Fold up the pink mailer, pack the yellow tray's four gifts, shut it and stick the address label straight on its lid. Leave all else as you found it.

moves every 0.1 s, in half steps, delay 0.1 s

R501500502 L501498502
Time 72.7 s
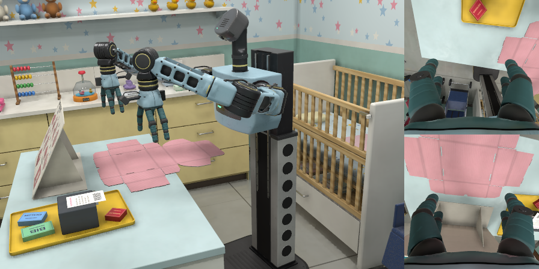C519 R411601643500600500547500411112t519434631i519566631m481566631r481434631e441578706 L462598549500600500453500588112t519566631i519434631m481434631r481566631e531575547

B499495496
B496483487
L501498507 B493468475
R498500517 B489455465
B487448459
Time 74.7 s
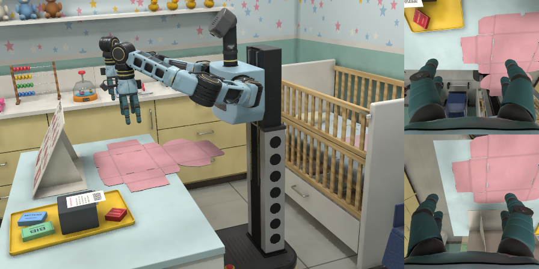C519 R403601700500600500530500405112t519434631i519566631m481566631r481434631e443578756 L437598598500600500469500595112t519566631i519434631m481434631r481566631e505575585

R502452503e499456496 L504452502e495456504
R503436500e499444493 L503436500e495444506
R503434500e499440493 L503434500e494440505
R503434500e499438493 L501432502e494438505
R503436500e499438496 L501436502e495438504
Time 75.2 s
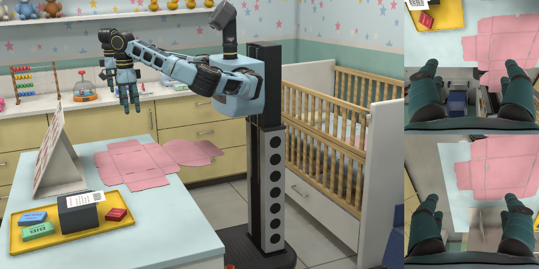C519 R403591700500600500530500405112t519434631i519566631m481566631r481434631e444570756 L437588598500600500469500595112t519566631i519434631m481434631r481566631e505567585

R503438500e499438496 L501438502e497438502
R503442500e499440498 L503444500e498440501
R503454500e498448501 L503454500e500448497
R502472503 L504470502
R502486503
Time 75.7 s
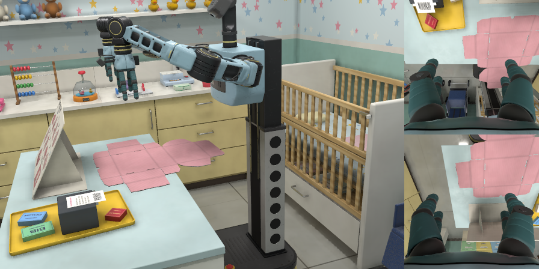C519 R403579700500600500531500405112t519434631i519566631m481566631r481434631e443556756 L437576598500600500469500595112t519566631i519434631m481434631r481566631e505554585

hold
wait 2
R503498500 L503498500
hold
R511508507494500499500t500511500i500490500m500490500r500510500 L498508504503492500500t500489500i500511500m500511500r500489500
R528526519482502496500t500512500i500488500m500488500r500512500e504524558 L490526513510476503500t500493502i500511503m500511503r500489503e502500499
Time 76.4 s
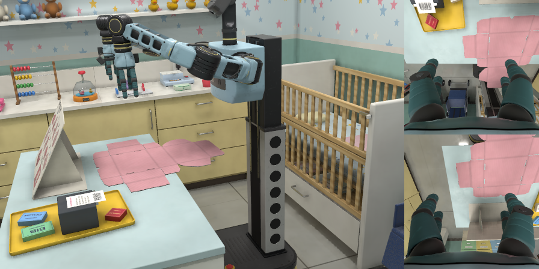C519 R403579700500600500530500405112t519434631i519566631m481566631r481434631e443556756 L437575598500600500469500595112t519566631i519434631m481434631r481566631e505553585

R548548536467502490500t500511500i500489500m500489500r500511500 L480550523516456505500t500499500i500502500m500502500r500498500e508500494
R565566551452504487500i500490499m500490499r500510499 L473568534523438507500t500497499i500502499m500502499r500498499e511512489
R578578561445504484500t500507500i500489501m500489501r500511501 L469580539526426508500t500498499e509528485
R585584563441504483500t500502500i500498500m500498500r500502500 L466588541529420508500t500497499e508542484
R589586563440504481500t500508500i500487500m500487500r500513500 L463592541530418510500t500498500i500503500m500503500r500497500
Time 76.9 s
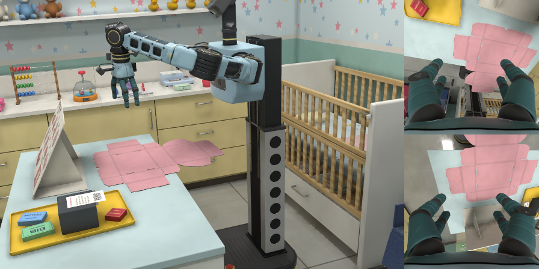C519 R413590707505596474528474408082t519450631i519548632m481548632r481452632e450569783 L431587603495599512439488578098t519557631i519443631m481443631r481557631e506556582

R591586561440502481500t500520499i500469496m500469496r500531496 L465594540532418508500t500483502i500524502m500524502r500476502
R591586561440502481500t500504500i500495500m500495500r500505500 L465594540533418507500t500498500i500502500m500502500r500498500
R591588561440502481500t500493499i500512499m500512499r500488499 L465592540536420505500t500490500i500515500m500515500r500485500
R591588561440504481500t500488500i500519500m500519500r500481500 L463594541538420501500t500507498i500491498m500491498r500509498
R588590561438504482500 L462594539542422498500t500506499
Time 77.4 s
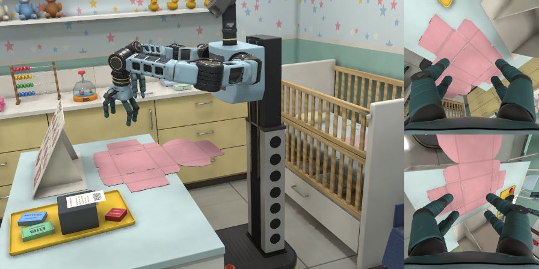C519 R429605716514579441522439424063t519458631i519537632m481537632r481463632e471574806 L424604611482595525410474535079t519549632i519454633m481454633r481546633e508564580

R588590561438506482500 L464594538544424494500i500490499m500490499
R585590561438506482500 L464594538547426492500
R583590562441506483500 L464594538548426490500
R581592559442506484500 L462594539551428491500
R576594550448506485500 L462596539551428491500r500501500
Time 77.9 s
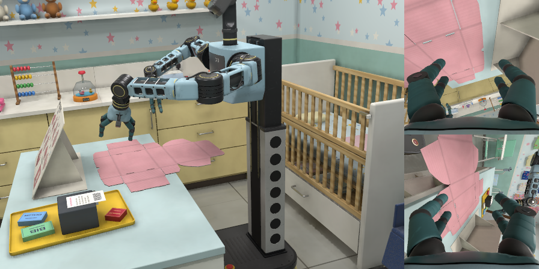C519 R448624728520542411510409459081t519451631i519548631m481548631r481452631e493566815 L416624620469586540406479473092t519555631i519446631m481446631r481554631e507577580

R568598529459506489500 L463598541553430490500
R553598507471504492500 L469596535552450492500
R537598486485502497500 L478594520551490504500
R526588475 L488584507547524514500
R519576472 L495572496539542521500
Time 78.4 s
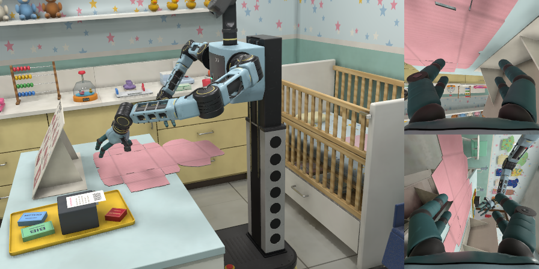C519 R459641732519518403503402483081t519451631i519548631m481548631r481452631e488573814 L409641627458573554420499440093t519555631i519446631m481446631r481554631e506587583

R514556476 L500552497530538520500
R510534487 L504530499518524514500
hold
hold
L503500500
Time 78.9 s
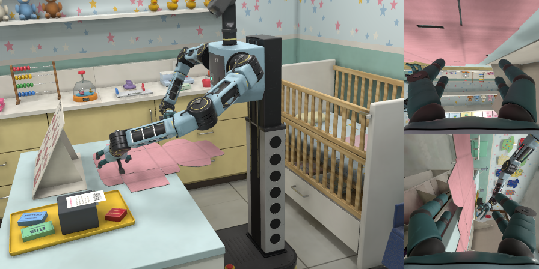C519 R461653729519517403503401483081t519451631i519548631m481548631r481452631e483580811 L408650627466557575409500459093t519555631i519446631m481446631r481554631e501599593

hold
hold
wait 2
L506498501
L506496501
R502498499
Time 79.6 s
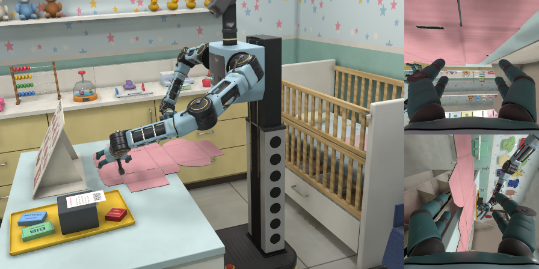C519 R461653729519518403503402483081t519451631i519548631m481548631r481452631e483580811 L408651628466557575409500459093t519555631i519446631m481446631r481554631e501599594

L504498499
hold
hold
R505514491 L502506499
R508528481 L502516499
R511536466e472530481 L499526498
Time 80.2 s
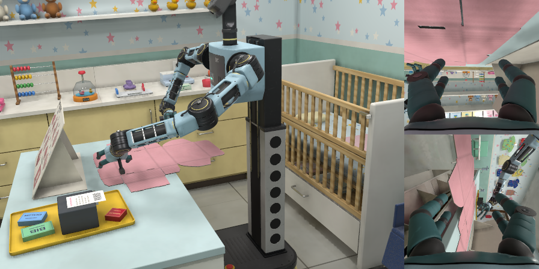C519 R461653728519518403503402483081t519451631i519548631m481548631r481452631e482581811 L409651628466557575409500459093t519555631i519446631m481446631r481554631e501599594

R517534454 L496530498
R521522446 L498530497
R526512442500500500500 L499528498
R526502439 L502524499500500500500
R528498438 L503518500
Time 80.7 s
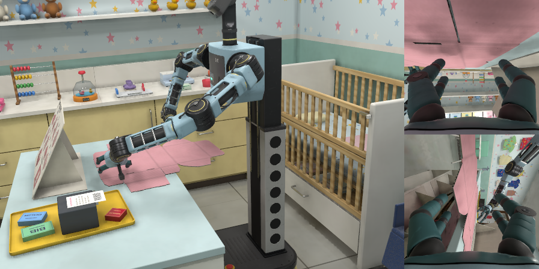C519 R464659720519517403503401483081t519451631i519548631m481548631r481452631e478586808 L408656627466557575409500459093t519555631i519446631m481446631r481554631e498601597

R524498446 L503514500
R520498454 L503512500
R515500471 L503508500500500500500
L503508500
L503508500i500499500
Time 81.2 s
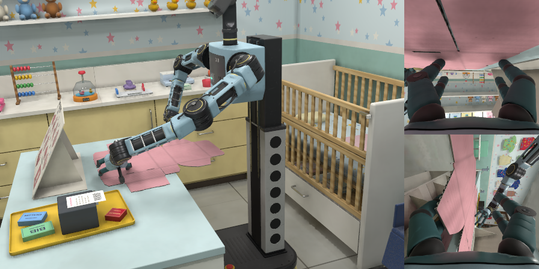C519 R468659709519517403503401483081t519451631i519548631m481548631r481452631e476589806 L408659627466556576409501459092t519555631i519446631m481446631r481554631e496601600

hold
hold
R500470500
R500442500498500501500 Lt500499500
R494410499496500501500 Li500498500
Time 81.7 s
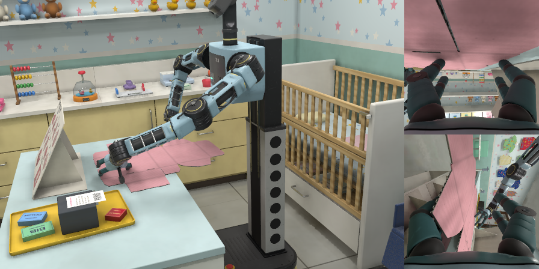C519 R468657709519517403503401483081t519451631i519548631m481548631r481452631e476589806 L408659627467556576409501459093t518555631i519446631m481446631r481554631e496601601

R486392495493498498500
R474382492490496497500
R462382487490494497500 Lt501500500
R447388480489492499500r500504501
R436394476489490499500
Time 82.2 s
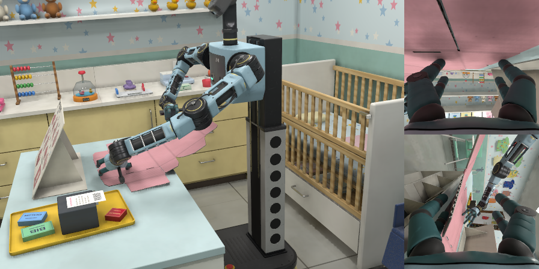C519 R464636708521513403502401487081t519451631i519548631m481548631r481447630e481579811 L408658627467556576409502459092t519554631i519446631m481446631r481554631e496601601

R423404469489488499500r500507501 Li500497499
R413414463489488499500
R408430453492486499500r500508501 Lt499500500
R407448443494486499500r500509501 Li500497500
R420484430498490501500e419526434
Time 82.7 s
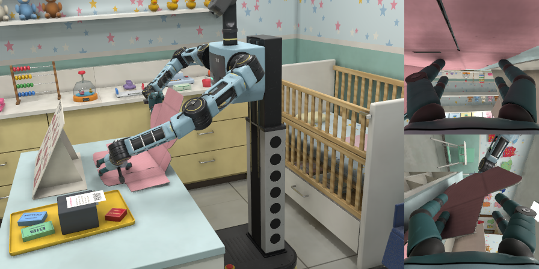C519 R448618702530507405502400494081t519451631i519548631m481548631r481449631e476580808 L408658627467556576409502459092t519554631i519446631m481446631r481554631e496601601

R437524422501498502500r500507501e429532434 Li500496500
R460560422505508504500
R476584430508514504500
R486596445511514504500r500498500
R488596461515510506500r500496500 Lt501500501
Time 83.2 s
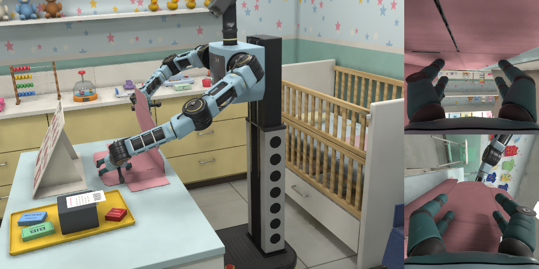C519 R436628687529509405503400491081t519451631i519548631m481549631r481458632e461588794 L408659627467556576409501459093t518554631i519446631m481446631r481554631e496601601

R480578470523506507500r500495499
R471556469529502508500r500494499
R463540468530502510500r500492499
R461532469527502509500r500491499 Lt501500500
R466528476522502508500r500491499
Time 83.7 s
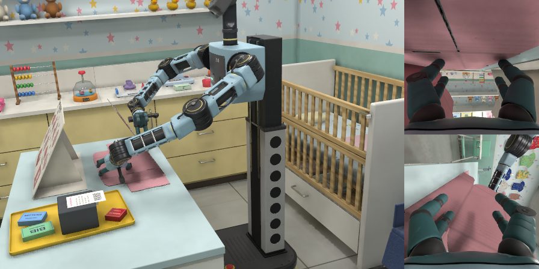C519 R432640681526525407507403476081t519451631i519548631m481549631r481457631e457590788 L408659627466556576409501459093t518554632i519446631m481446631r481554631e496601601

R472522481516502505500r500490499 Lt500499500i500504501m500504501r500495501
R481514489511500504500r500490499 Lt500495500i500511501m500511501r500488501
Rr500489499 Lt500490501i500517501m500516501r500483501
R495506496r500488499 Lt500492501i500514501m500511501r500488501
Rr500486498 Lt500494501i500510501m500502500r500498500
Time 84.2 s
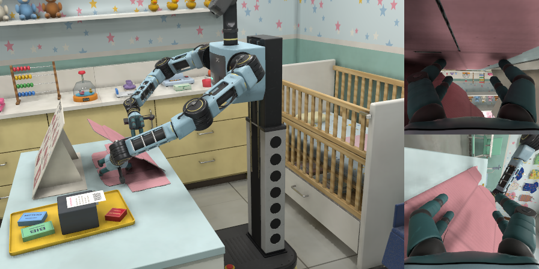C519 R427643679525534409509406467081t519451631i519548631m481549631r481457631e453589783 L408659627466556576409501459090t519554631i519449631m481457633r481542632e496601601

Rr500485498 Lt500496501i500506501m500495500r500505500
Rr500484498 Lt500497501i500504501m500493500r500507500
Rr500483498 Lt500498500i500502500m500493499r500507499
Rr500482497 Lt500499500i500501500m500494499r500506499
R505498504494500499500r500480497 Lm500495499r500505499
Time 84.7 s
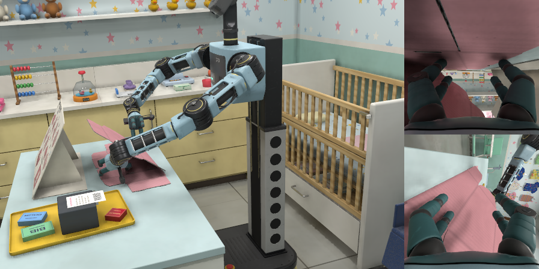C519 R427643679525534410509406467081t519451631i519548631m481549631r481457631e453588783 L408659627466556576409501459089t518555631i519449631m481452632r481547632e496601601

R517488512488500497500 Li500500501
R534480524478500494500r500479496 Lr500503500
R550474535469500489500r500481496 Li500499501m500498500r500503500
R557472544464498490500 Li500499500
R555476551466494489500r500494499
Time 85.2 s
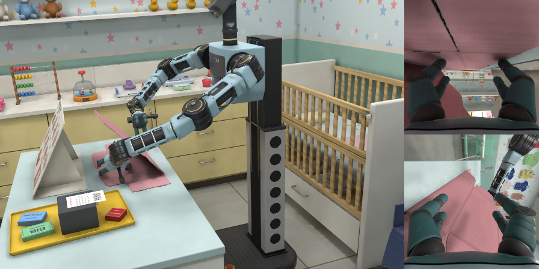C519 R432640682526523406506403478081t519451631i519548631m481549631r481440629e457590787 L408659627467556576409501459090t518554631i519448631m481448632r481552631e496601601

R549482556473490491500r500500501
R540486558482486493500r500504501
R530488555490486497500r500508502
R525490549494486499500r500511502
R518494537494488499500r500511502
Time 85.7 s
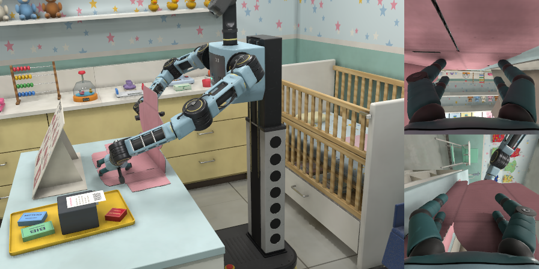C519 R441636693532509406503400492081t519451631i519548631m481549631r481442630e463591795 L408659627467556576409501459090t518554631i519448631m481448632r481552631e496601601

R512496521r500508501
R506498518
R501498527500498500500
R497496545
R495496562
